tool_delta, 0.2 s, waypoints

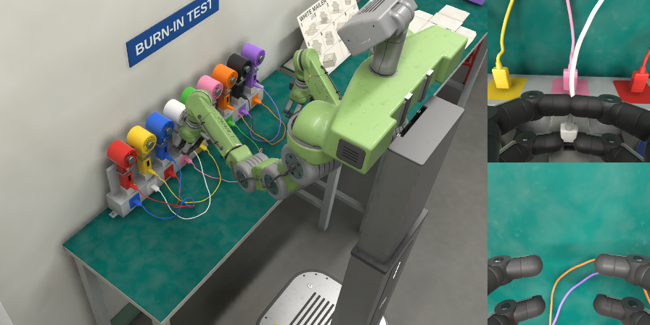R 248 1421 1582, 0 100 0, -61 0 -79, 38, tips 19 -27 130, 18 27 130, -18 27 130, -18 -28 130. L -157 1430 1404, -19 97 15, -61 0 -79, 0, tips 18 6 127, 18 -4 127, -18 -12 131, -18 12 131. Base. Camera 1531, 2 73 68, 100 -3 0

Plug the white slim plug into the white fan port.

R498500501500500500500t500499500i500500500m500500500r500500500 L491501500500501500500t500483488i500526478m500535468r500466469 B500500500
